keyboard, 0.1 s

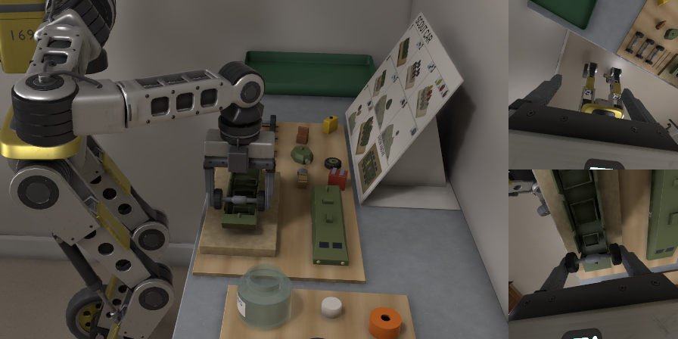R -17 579 912, 0 100 0, 100 0 -6, 86. L -112 321 1489, 0 100 0, 16 0 -99, 110. Base. Camera 662, 1 50 87, 100 -1 0

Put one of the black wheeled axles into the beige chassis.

R> f2 x6
